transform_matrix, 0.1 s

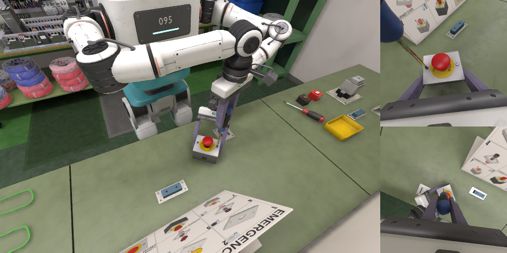R 465 36 228, 1 0 -100, 21 -98 0, 35. L 429 20 31, 39 -44 -81, -74 -67 0, 101. Base. Camera 723 -274 638, -54 37 -76, 53 84 3
right matrix: 0.977 0.214 0.009 0.465 0.214 -0.977 0.004 0.036 0.010 -0.002 -1.000 0.228; gripper: 0.035
left matrix: 0.543 -0.742 0.394 0.429 -0.597 -0.671 -0.440 0.020 0.591 0.003 -0.807 0.031; gripper: 0.101
base: 0.000 0.000 0.000

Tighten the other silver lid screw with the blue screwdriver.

right matrix: 0.963 -0.270 0.005 0.464 -0.270 -0.963 0.007 0.037 0.003 -0.008 -1.000 0.225; gripper: 0.000
left matrix: 0.542 -0.741 0.396 0.429 -0.596 -0.671 -0.441 0.020 0.592 0.002 -0.806 0.031; gripper: 0.091
